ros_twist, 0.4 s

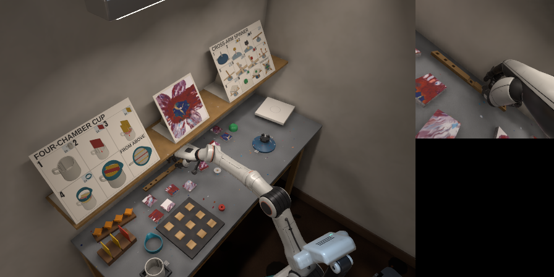R 880 138 832, 26 10 -96, 89 37 28, 16, tips 28 85 163, 30 133 178, 6 112 167, -13 47 96, -28 49 86. Base. Camera -181 663 2202, 59 -40 -70, -55 -83 0

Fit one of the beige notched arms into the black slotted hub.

twist: {linear: {x: 0.000, y: -0.006, z: 0.003}, angular: {x: 0.00, y: 0.00, z: 0.00}}
gripper: {position: 0.018}
thumb: {thumb_x: 0.000, thumb_y: 0.000, thumb_z: 0.000}
index: {index_x: 0.000, index_y: 0.000, index_z: 0.000}
middle: {middle_x: 0.000, middle_y: 0.012, middle_z: 0.010}
ring: {ring_x: 0.000, ring_y: 0.000, ring_z: 0.000}
little: {little_x: 0.000, little_y: 0.000, little_z: 0.000}
cmd_vel: {linear: {x: 0.000, y: 0.000}, angular: {z: 0.000}}
